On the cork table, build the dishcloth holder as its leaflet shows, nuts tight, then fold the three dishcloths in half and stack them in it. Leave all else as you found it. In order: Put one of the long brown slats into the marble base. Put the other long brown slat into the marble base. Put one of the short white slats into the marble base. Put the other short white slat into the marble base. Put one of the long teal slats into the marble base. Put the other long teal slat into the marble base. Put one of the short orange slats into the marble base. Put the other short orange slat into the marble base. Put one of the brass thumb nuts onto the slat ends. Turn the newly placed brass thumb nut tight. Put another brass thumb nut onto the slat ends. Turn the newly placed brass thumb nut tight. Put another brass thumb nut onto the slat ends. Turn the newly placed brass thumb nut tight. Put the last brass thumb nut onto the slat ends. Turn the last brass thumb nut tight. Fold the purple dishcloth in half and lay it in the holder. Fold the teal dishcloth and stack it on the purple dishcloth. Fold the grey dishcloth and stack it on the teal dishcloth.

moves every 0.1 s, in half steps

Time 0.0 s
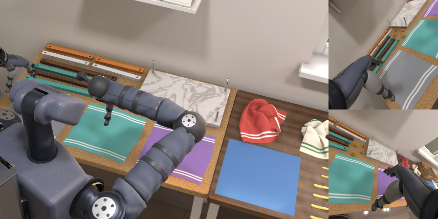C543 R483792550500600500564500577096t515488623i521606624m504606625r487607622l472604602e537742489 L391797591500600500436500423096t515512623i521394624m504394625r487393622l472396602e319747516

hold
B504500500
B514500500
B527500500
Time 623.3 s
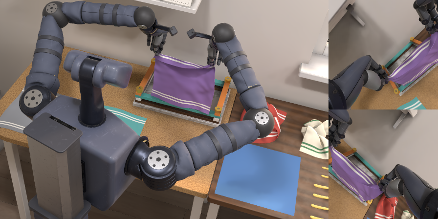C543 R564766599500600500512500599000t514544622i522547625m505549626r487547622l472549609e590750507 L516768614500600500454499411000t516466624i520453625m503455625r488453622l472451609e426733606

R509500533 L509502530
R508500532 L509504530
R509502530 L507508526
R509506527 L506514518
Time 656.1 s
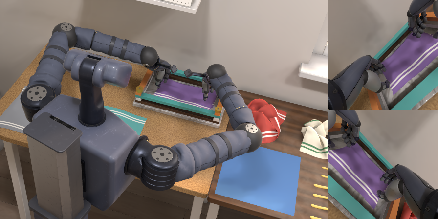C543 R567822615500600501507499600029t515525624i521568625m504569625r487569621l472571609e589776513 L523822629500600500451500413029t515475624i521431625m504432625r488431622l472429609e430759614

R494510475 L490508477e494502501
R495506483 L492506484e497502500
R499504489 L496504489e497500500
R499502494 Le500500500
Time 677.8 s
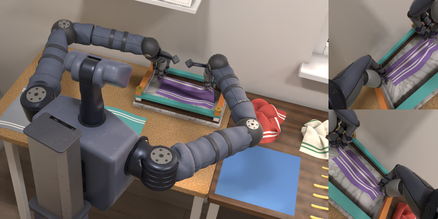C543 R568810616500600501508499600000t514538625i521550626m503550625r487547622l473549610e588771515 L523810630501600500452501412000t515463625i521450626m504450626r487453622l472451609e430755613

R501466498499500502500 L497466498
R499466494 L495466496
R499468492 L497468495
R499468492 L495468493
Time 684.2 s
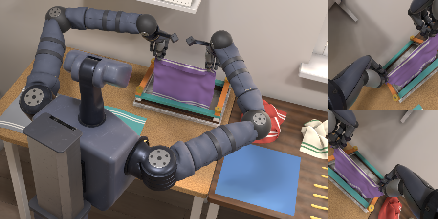C543 R564778605500600500508500600000t514538625i521550626m503550625r487547622l473549610e590756509 L519779618501600500452501412000t515463625i521450626m504450626r487453622l472451609e427740609

R505528517 L505526517
R507524521 L505524519
R507522521 L507522521
R507520521 L507520521e502506501
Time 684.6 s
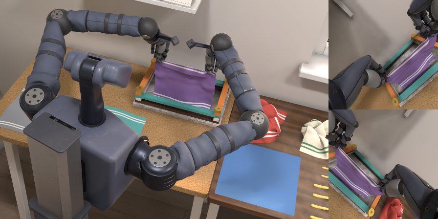C543 R565784609500600500508500600000t514538625i521550626m503550625r487547622l473549610e589759512 L521785622501600500452500412000t515463625i521450626m504450626r487453622l472451609e428743610

R507520521 L505522522
R508520522 L507520521
R508522522 L505522522
R507524521 L505522522
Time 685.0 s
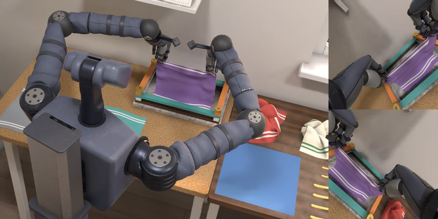C543 R567789614500600500508500600000t514538625i521550626m503550625r487547622l473549610e588761515 L522789627500600500452500412000t515463625i521450626m504450626r487453622l472451609e429745611

R507522521 L507522521500500500500
R507520521 L507522521
R507522521 L507522521
R507522521 L505522519
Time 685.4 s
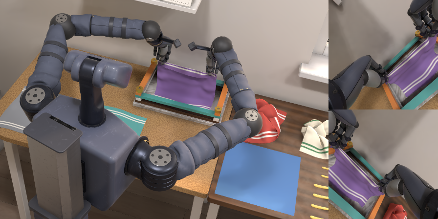C543 R568794618499600500508500600000t514538625i521550626m503550625r487547622l473549610e586763518 L524794632500600500452500412000t515463625i521450626m504450626r487453622l472451609e430748612

R507522521 L505522519
R507522521 L505520522
R508522519 L505522522
R508522519 L507522521
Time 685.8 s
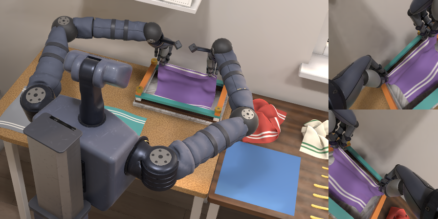C543 R570798623500600500508500600000t514538625i521550626m503550625r487547622l473549610e584765521 L525799637500600500452500412000t515463625i521450626m504450626r487453622l472451609e431751612

R507522521 L505522519
R507522521 L505522519
R506522518 L505524519e507508501
R506524518 L505524519e507508501
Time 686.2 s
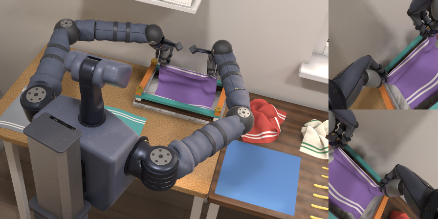C543 R571804627499600500508500600000t514538625i521550626m503550625r487547622l473549610e581768525 L526804641500600500452500412000t515463625i521450626m504450626r487453622l472451609e433754613

R506524518 L505522519e507510501
R506524518 L505524519
R506522515 L505522517
R503520510 L503520510
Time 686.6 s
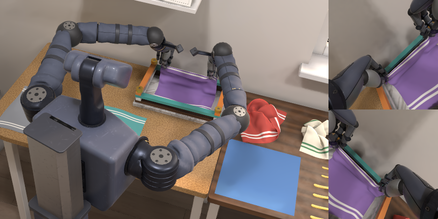C543 R572809631499600500508500600000t514538625i521550626m503550625r487547622l473549610e578770528 L527810645500600500452500412000t515463625i521450626m504450626r487453622l472451609e435757613

R498518496 L497516498
R497516482 L495514483
R494514475 L493512477
R491514473 L491512473
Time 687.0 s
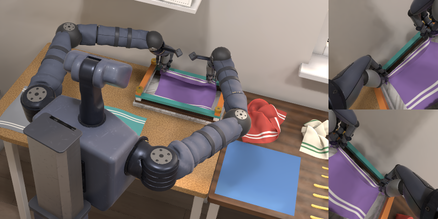C543 R571813629500600500508500600000t514538625i521550626m503550625r487547622l473549610e581772525 L527813642500600500452500412000t515463625i521450626m504450626r487453622l472451609e434758613

R491514473 L491512473
R493516474 L490514474
R493516474 L490514474
R493516474 L490514474
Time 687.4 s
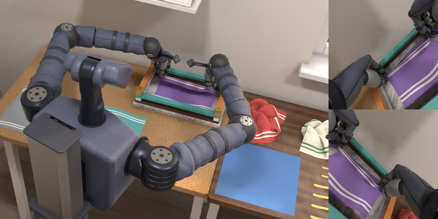C543 R570816623500600500508500600000t514538625i521550626m503550625r487547622l473549610e585774520 L525816637501600500452500412000t515463625i521450626m504450626r487453622l472451609e432759614

R493514474 L491516475
R491516475 L491518475e497498500
R493516477 L493516477
R493514479 L495512481
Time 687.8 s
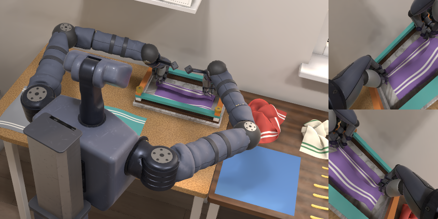C543 R568820617500600500508500600000t514538625i521550626m503550625r487547622l473549610e587775515 L523820631501600500452501412000t515463625i521450626m504450626r487453622l472451609e431759614

R497510485 L494510485
R497506490 L495508491
L498504496
hold
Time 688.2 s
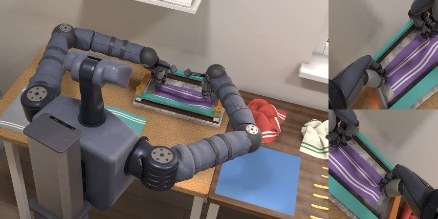C543 R567821615500600500508500600000t514538625i521550626m503550625r487547622l473549610e589776514 L523821629500600500452500412000t515463625i521450626m504450626r487453622l472451609e430760614

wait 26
L498500499
R500500497
R498502496 L498500496
R498502493 L497500490
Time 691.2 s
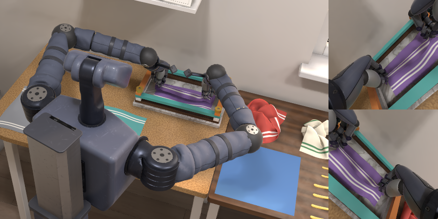C543 R567821615500600500508500600000t514538625i521550626m503550625r487547622l473549610e589776513 L522821629500600500452500412000t515463625i521450626m504450626r487453622l472451609e430760614

R497502490 L497502488
R496502486 L497502488
R496504486 L496502486
R494504488 L497502485
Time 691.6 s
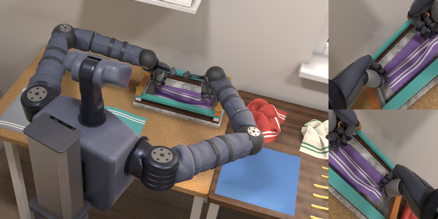C543 R566822612500600500508500600000t513538625i521550626m503550625r487547622l473549610e590777511 L522822626500600500452500412000t515463625i521450626m504450626r487453622l472451609e430760614

R494504488 L497502485
R496506486 L496504486
R496506486 L496504486
R496506489 L496504486
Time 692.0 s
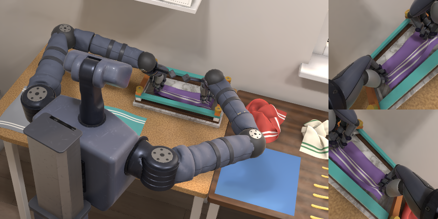C543 R565823609500600500508500600000t513538625i521550626m503550625r487547622l473549610e591777509 L521823623500600500452500412000t515463625i521450626m504450626r487453622l472451609e430761614

R496506492 L497506488
R498508496 L496510492
R500510500 L498510496
R502510504 L500510503
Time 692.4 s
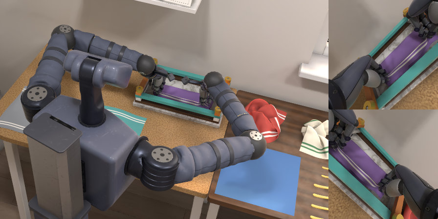C543 R565825608500600500508500600000t513538625i521550626m503550625r487547622l473549610e591778508 L520824621500600500452500412000t515463625i521450626m504450626r487453622l472451609e430762614

R502510507 L502510507
R503508510 L503510510
R503508512 L504510511
R503506512 L504508511
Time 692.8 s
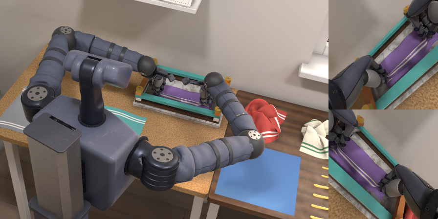C543 R566827611500600500508500600000t513538625i521550626m503550625r487547622l473549610e590779510 L521827623500600500452500412000t515463625i521450626m504450626r487453622l472451609e430763614

R504506511 L504506511
R503504510 L504504511
R503504510 L504504511
R502504507 L502504507
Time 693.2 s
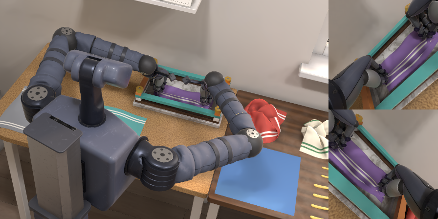C543 R566828613500600500508500600000t513538625i521550626m503550625r487547622l473549610e589779512 L522828625500600500452500412000t515463625i521450626m504450626r487453622l472451609e431764614

R502502504 L502502504
R500500503 L500500503
hold
hold
hold
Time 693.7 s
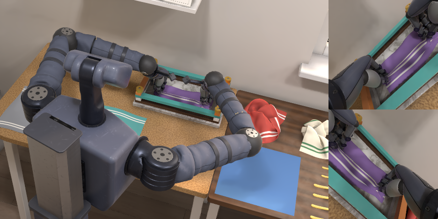C543 R566828614500600500508500600000t513538625i521550626m503550625r487547622l473549610e589780512 L522828626500600500452500412000t515463625i521450626m504450626r487453622l472451609e431764614

R500500497t504527488i499486494m501495497r500502500l499502500 L500500497t503473488i499515494m501506497r500498500l499498500e500494500
Rt503509495i500503500m501506499r500508500l498510501 L498500496t501490495i500497500m500494499r500488501l497490501e500494500
R499500494t502488499i500518501m501515500r500523501l498523501 L498500496t501511499i502482501m500484500r500479501l498480501e500498500
R499500494t501479500i497523501m501518500r500526501l500524500 L498500496t500518500i503478500m500480500r500479500l501476500e500500500
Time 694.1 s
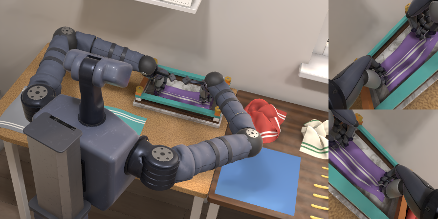C543 R566828613500600500508500600007t515537623i523558626m504559625r487561622l470564611e589779512 L522828625500600500452500412008t516464623i520441626m504440625r487438623l470437611e431763614

Rt501475502i499517499m500516500r500518500 Lt499522501i502479499m501484500r501487499l502483499e500500500
R498498499t500487501i498512499m500512500r500509499 L500498497t499513501i501489499m501489500r501491499
R498496496t500496500i499505499m500506500l501503499 L498496496t500504500l501496499
R498494496i499503500 L500494497m500497500r500496500
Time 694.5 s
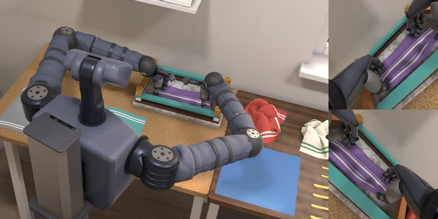C543 R566828612500600500508500600041t515519624i521574625m504574625r487575622l472576609e589779511 L522828625500600500452500412040t515481625i521425625m504426625r488426622l472424609e430763614

R498492499 L501492498i500501500
R500490500 L500490500
R500486500 L500486500
R500480500 L498480499
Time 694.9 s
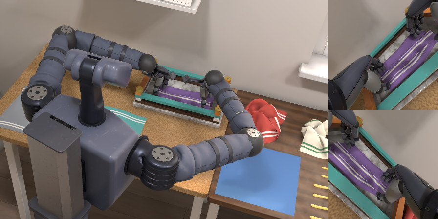C543 R566825612500600500508500600041t515519624i521574625m504574625r487575622l473577609e590778511 L522825625501600500452500412040t515481625i521426625m504426625r488425622l472423609e430762614

R500474500 L498474499
R500470500 L500470500
R501464498 L500466500
R501462498 L500460500e498472496
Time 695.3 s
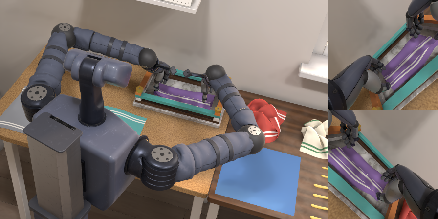C543 R566818612500600500508500600041t515519624i521574625m504574625r487575622l473577609e590775511 L522818624501600500452500412040t515481625i521426625m504426625r488425622l472423609e430760614

R500462500 L500462500
R500468500 L500468500
R500480500 L499480502
hold
